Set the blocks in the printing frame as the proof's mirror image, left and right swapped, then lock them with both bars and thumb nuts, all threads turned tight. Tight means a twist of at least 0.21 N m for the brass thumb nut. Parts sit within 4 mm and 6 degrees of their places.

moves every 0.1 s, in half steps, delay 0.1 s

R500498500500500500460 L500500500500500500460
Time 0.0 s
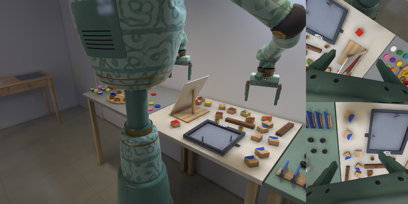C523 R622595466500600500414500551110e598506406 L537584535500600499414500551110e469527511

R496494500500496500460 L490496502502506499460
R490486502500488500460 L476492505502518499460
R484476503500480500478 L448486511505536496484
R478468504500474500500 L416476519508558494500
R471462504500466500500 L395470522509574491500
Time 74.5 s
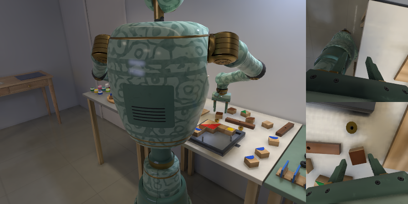C523 R606647551500600500409500542058e621562487 L492639521500600500578500563049e423569535

hold
R501518502501502502500
R500532504
R498530501
R497518499502502499478
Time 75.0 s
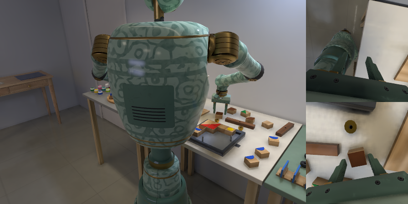C523 R606651552500600500410500543058e618565488 L492639521500600500578500563049e423569535

R500508500
R500502500500500500500
hold
R500500500
R500492500
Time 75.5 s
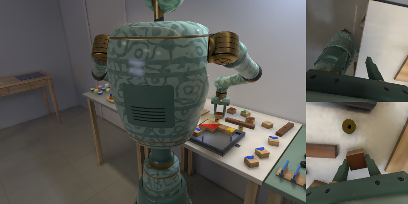C523 R606653552500600500410500543043e618565488 L492639521500600500578500563049e423569535

R499480498500500500490
R499456498
R499438498e528464494
R494446487500502500500e530466488
R484464470500504500500
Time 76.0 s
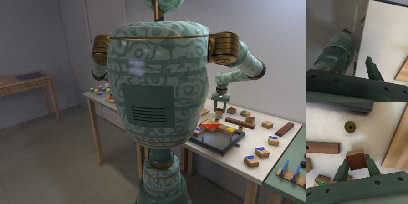C523 R606644551500600501410500543043e622560486 L492639521500600500578500563049e422569535

R466478436500510500500
R449486403498518501500
R439492383498520501500
R437498377498520501500
R435500378500522500500
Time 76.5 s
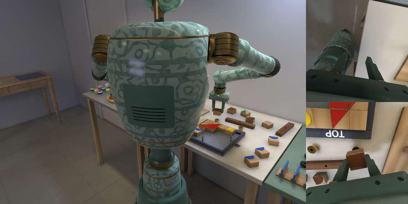C523 R594638528500600501416500555043e633556472 L492639521500600500578500563049e422569535

R434500376500522500500
R437502377498522501500
R440504384498520501500
R454506413498516501500
R470506444498510501500
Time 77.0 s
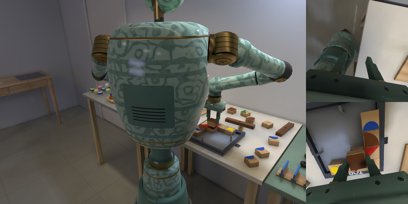C523 R577639496500600501429500570043e635559461 L492639521500600500578500563049e422569535

R485504472
hold
hold
hold
R500516500500502500500
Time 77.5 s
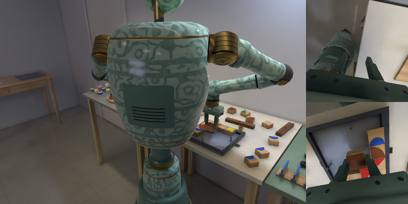C523 R574640491500600500431500572043e635561460 L492639521500600500578500563049e423569535

R503534501e495510503
R503540501503502501500e493512503
R500534500
R503524501500500500500
R506516504
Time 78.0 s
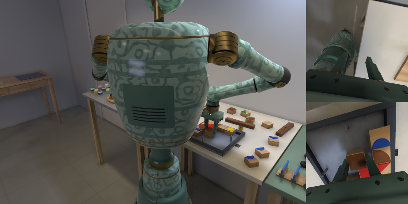C523 R575649491500600501432500573043e633564461 L492639521500600500578500563049e423569535

R504508505
R501504502500500500510
R501500502500500500506
hold
hold
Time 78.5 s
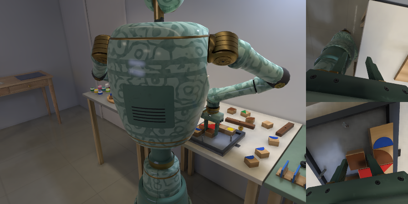C523 R576650492500600500432500573049e633564461 L492639521500600500578500563049e423569535

R499498498503502503500
R499492498519502518500
R497484499535500532500
R492486506530498526500
R486490513517500514500
